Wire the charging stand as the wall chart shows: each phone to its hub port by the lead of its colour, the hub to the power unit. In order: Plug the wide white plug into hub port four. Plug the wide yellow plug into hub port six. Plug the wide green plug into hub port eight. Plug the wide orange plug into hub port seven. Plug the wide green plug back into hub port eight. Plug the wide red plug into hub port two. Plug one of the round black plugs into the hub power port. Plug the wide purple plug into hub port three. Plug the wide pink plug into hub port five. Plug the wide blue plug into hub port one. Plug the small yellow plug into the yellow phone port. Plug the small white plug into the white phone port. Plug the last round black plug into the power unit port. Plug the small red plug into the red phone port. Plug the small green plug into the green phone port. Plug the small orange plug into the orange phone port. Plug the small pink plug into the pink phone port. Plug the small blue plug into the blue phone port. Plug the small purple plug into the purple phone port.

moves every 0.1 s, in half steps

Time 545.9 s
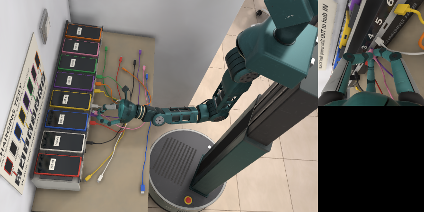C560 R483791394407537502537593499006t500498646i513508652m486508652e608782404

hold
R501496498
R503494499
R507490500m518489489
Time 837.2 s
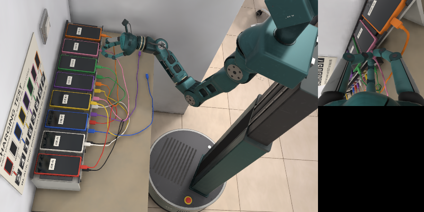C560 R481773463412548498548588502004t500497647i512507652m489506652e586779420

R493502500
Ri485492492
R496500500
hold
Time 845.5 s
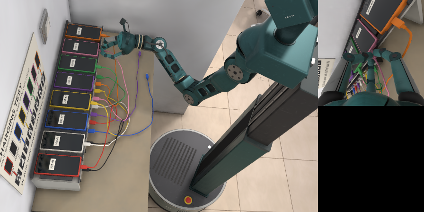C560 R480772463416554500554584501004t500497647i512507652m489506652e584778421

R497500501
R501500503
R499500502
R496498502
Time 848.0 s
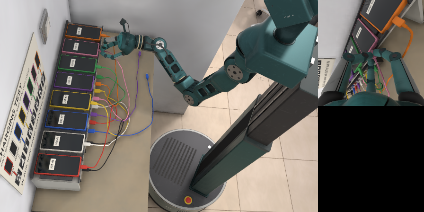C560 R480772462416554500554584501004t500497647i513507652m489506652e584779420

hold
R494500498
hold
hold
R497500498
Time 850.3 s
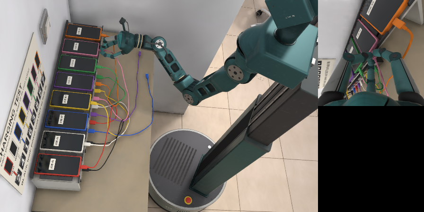C560 R480772463417555500555583500004t500497647i512507652m489506652e583778421

R488500500499500497500
R487500501
R487500501499500497500
R487502501499502497500
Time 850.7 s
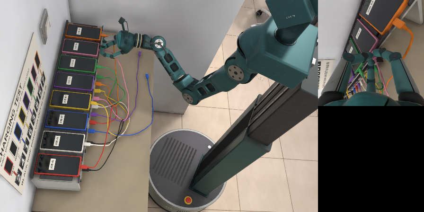C560 R480772463418557500557582500004t500497647i512507652m489506652e582778422

R488502500499502497500
R488502500499500497500
R487502501499500497500
R488502500499500497500
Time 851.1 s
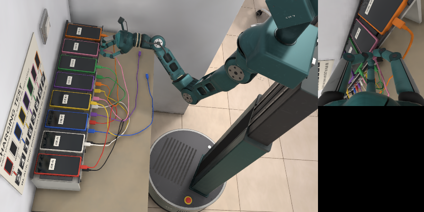C560 R479772463419559500559581499003t500497647i512507651m489506652e582778422

R490500501
hold
R491502499
hold
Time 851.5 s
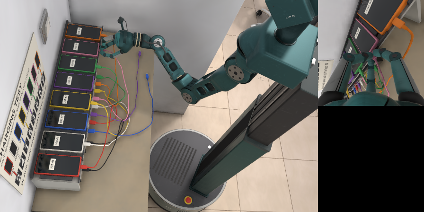C560 R480772463420560500560580499004t500497647i512507652m489506652e581778422

hold
hold
R493502500
hold
hold
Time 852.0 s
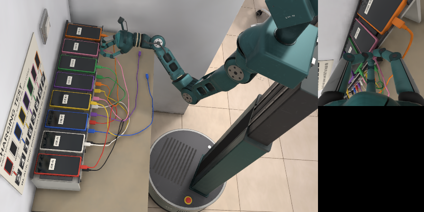C560 R480772463420560500560580499003t500497647i512507652m489506652e582778422

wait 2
R490500501
R497502501
R497502501500500500500
R496502500
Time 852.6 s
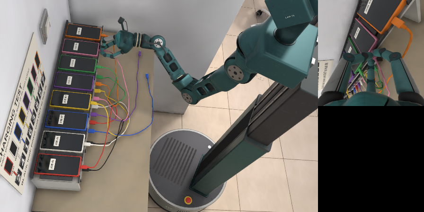C560 R480772463420560500560580499004t500497647i512507652m489506652e582778422

hold
hold
R493502500502496516500
R491504499503494528500
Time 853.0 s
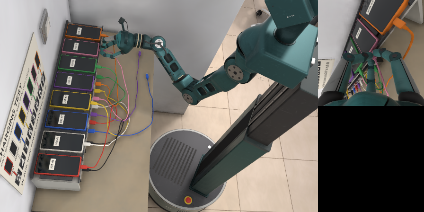C560 R480772463416554499554584501004t500497647i512507652m489506652e582778421

R490504501502496523500
R486502500
R483502501
hold
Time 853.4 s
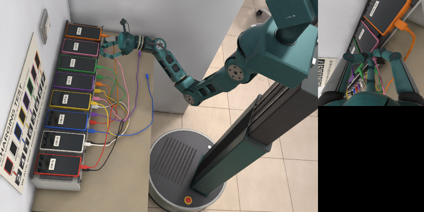C560 R479772463412548499548588502003t500497647i512507651m489506652e584779421

hold
hold
R493502500
R496502500
R496502500
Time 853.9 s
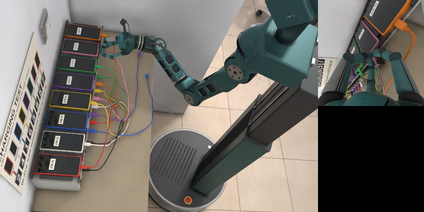C560 R479772463412548499548588502003t500497647i512507651m489506652e584779420

hold
hold
R496502500
R496504500
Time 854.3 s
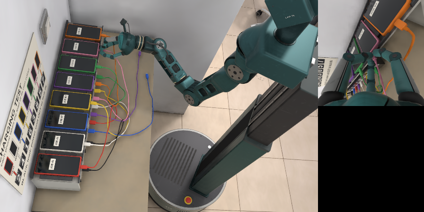C560 R479772463412548499548588502003t500497647i512507652m489506652e584779420

R497504501
R497506501
R494506501
R494506501
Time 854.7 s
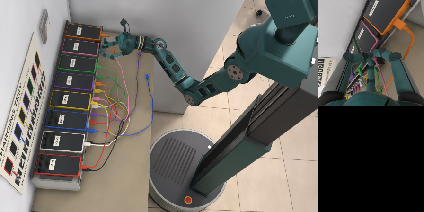C560 R480772463412548498548588502003t500497647i512507652m489506652e584779420

hold
R493506500
hold
hold
hold
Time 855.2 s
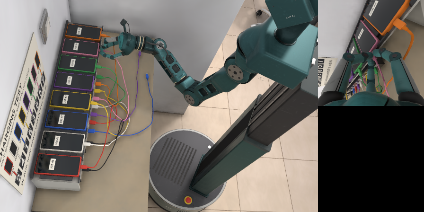C560 R480773463412548498548588502003t500497647i512507651m489506652e584779420

R493506503
R492506502
R491506503
R489506502
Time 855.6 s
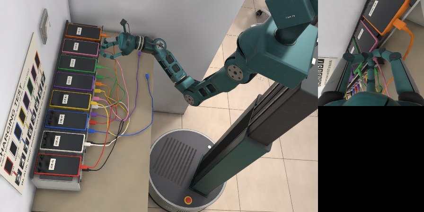C560 R479773463412548498548588502003t500497647i512507651m489506652e584779421

R489506502
R487506501
hold
R489504502
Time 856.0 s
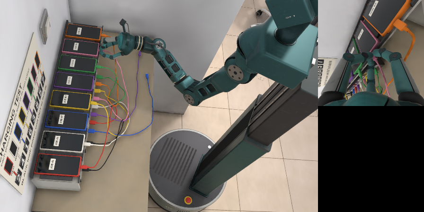C560 R479773463412548498548588502003t500497647i512507651m489506652e584778421

hold
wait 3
Rt500499501i487493493m514492492
R493504500t500493503i494496497m507496496
R494504501t500487505i501501500m498501499
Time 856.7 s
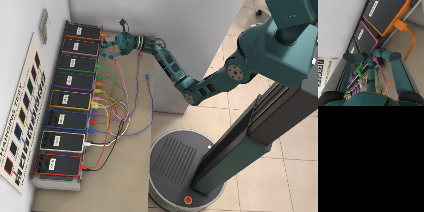C560 R479773463412548498548588502005t500495648i512507652m489507652e584778421

R494504501t500486505i504502501m495503500
Ri504502501
R500500500m496502500
R503498499i504502501m496502501
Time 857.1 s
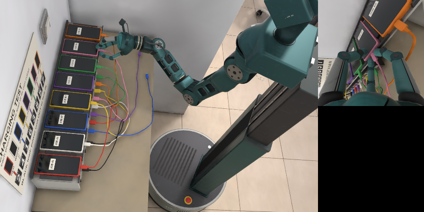C560 R478773463412548498548588502019t500482653i515508652m485509652e584778421

R506496499i503502501m498501501
R509490501i502501501m500500501
R512484500i499500500m501499500
R516480498
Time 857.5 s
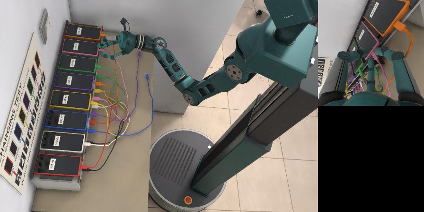C560 R480771463412548498548588502022t500481653i517510653m483510653e584779421

R517480499
R512488500
R504496500
hold
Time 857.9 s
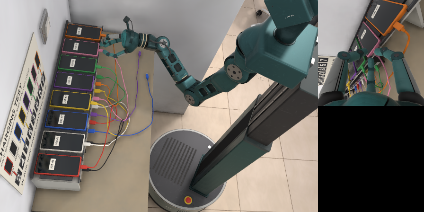C560 R482768463412548498548588502021t500481653i516509653m484509653e585779420

hold
R520494499500502500500t500506500i495497500m504497500
R538488496501504503500
R538488493500518512500t500506500m505497500
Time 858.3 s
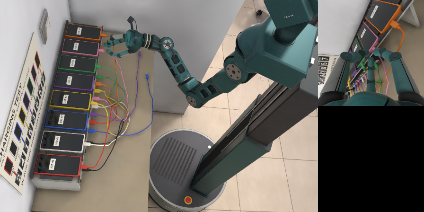C560 R487767463412547501547588501012t500487653i513507653m487508653e588780419

R530492491498530518500t500502499i498499499m502499499
R526496488499538521500t500506497i493496496m507496496
R529494488500540519500t500501500i498499500m502499500
R532496487499540516500t500503499i496498498m504498498
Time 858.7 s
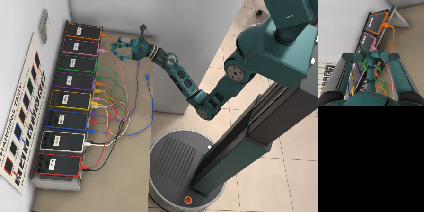C560 R493765461410534526532594489003t500490652i509505651m491505651e599782406

R535498489497540515500t500506497i492496496m508495496
R538500489495540511500t500499501i501501501m499501501
R539500487495538508500
R539502487493538507500
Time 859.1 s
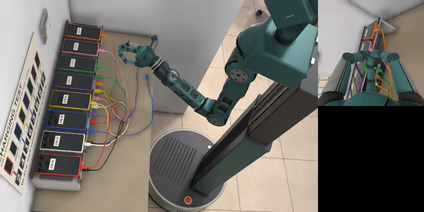C560 R502765459418529549520595478004t500490652i509505652m491505652e610782400

R541510488492538505500
R543518485492538502500t500499500
R546526484491538499500
R547536483491538496500
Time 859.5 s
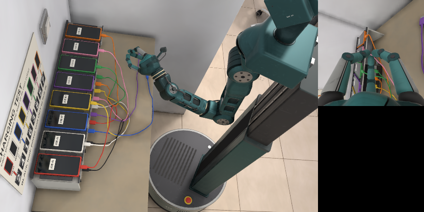C560 R512769456434532568512594468006t500489653i510506652m490506652e616781401

R547546478489538491500
R550556475487538487500
R550564470486538484500
R553568465488538482500
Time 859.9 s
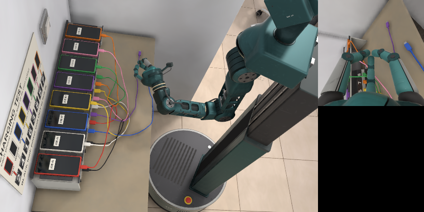C560 R524782451458543580510590457006t500489653i510506652m490506652e615781405

R557572460486540481500
R554570461488538482500
R546564465489534484500
R527552491493522488500
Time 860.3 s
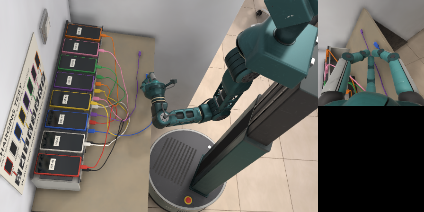C560 R535796443484552584508585448006t500489652i510506652m490506652e610782406

R506540516
R497524519497504498500
R497508508
hold
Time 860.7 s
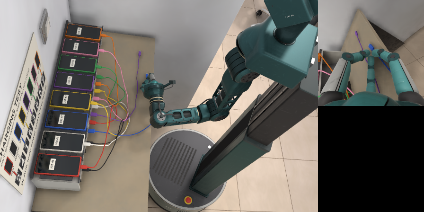C560 R535800446487554583508584447006t500489653i510506652m490506652e608782405

hold
hold
R500500512500498500500t500497500i503502500m497502500
R499500521500496500500t500492500i507504500m493504500
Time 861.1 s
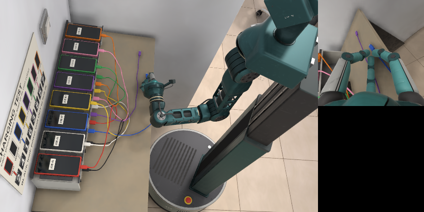C560 R535800448486554583509584447009t500487652i511506652m489506652e609782405

R497498527500496500500
R497498527500496500500
R495500526
R495502523
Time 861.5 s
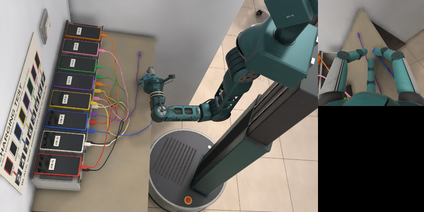C560 R534800453485554583510584447022t500481653i516509652m484510652e610782405

R495504518
R499508513
R500512507
R501514503
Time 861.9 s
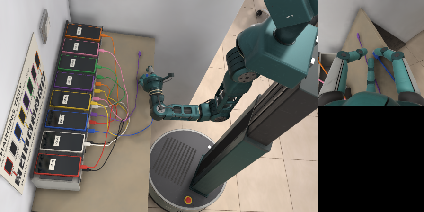C560 R534802456485554583510584447022t500481653i517510652m483510652e610782404

R500514500
R500512500
R500510500
R500514500
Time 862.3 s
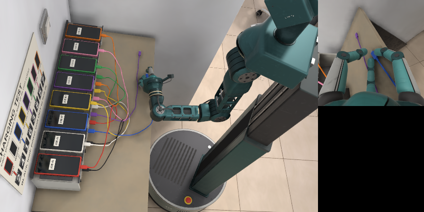C560 R534804455484553583509585447020t500481653i515509651m484509652e610782404

Ri502501501m499501501
hold
Ri504502502m497502502
Ri504503502m496502502
Rt500503500i501501502m499501502
R501512503t500505500i499499502m502499501
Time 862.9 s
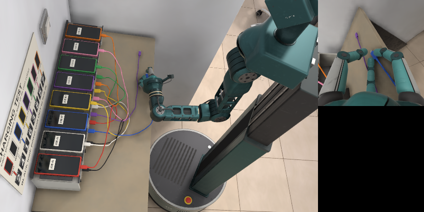C560 R534804455484553583509585448017t500482653i514508651m486508652e610782404

R501514503t500505500i498499501
Rt500505500i502501501m499501501
R499516502t500501499i499500499m501499499
Rt500503498i495497498m505497498
